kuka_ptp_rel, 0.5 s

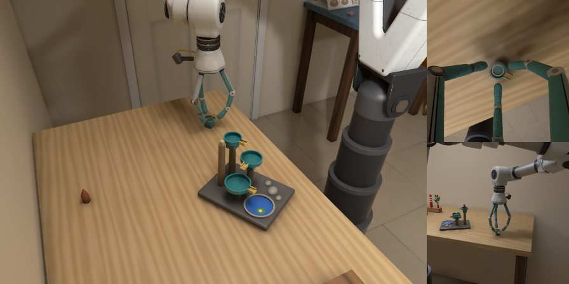R joints 72 67 -93 121 -107 77 19, 356 -240 40, 0 0 -100, -79 -61 0, 43, tips 0 -28 200, 24 14 199, -24 14 199. Torso joints 440. Base. Camera 599 574 588, -24 -76 -61, -95 30 0

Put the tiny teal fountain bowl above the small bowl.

PTP_REL {A1 -0.61, A2 -0.26, A3 -0.13, A4 -0.48, A5 -0.50, A6 -0.49, A7 0.18}
GRIP(16.8)
SET_thumb({thumb_x 0.0, thumb_y 6.4, thumb_z -0.2})
SET_index({index_x -5.7, index_y -3.0, index_z -0.3})
SET_middle({middle_x 5.9, middle_y -2.9, middle_z -0.2})
